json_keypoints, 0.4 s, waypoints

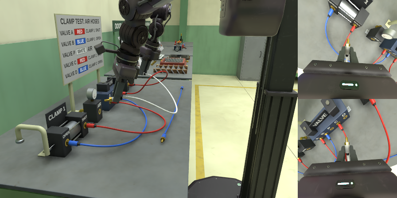R 470 -39 151, 31 2 -95, -48 -86 -17, 14. L 476 342 152, 31 -3 -95, 45 -88 17, 14. Base. Camera 241 1004 382, 18 -93 -32, -98 -19 0
{"right": {"points": [432.8, -41.4, 265.4, 478.0, -24.5, 154.2, 461.9, -53.4, 148.4]}, "left": {"points": [438.0, 345.2, 265.6, 483.2, 327.5, 154.5, 468.0, 356.9, 148.7]}, "base": [0.0, 0.0, 0.000]}

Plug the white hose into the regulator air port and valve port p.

{"right": {"points": [469.1, -30.0, 208.7, 508.3, 4.9, 100.3, 506.8, -14.4, 95.4]}, "left": {"points": [471.1, 257.4, 208.7, 509.6, 222.2, 100.2, 508.1, 241.5, 95.2]}, "base": [-0.1, 0.0, 0.000]}
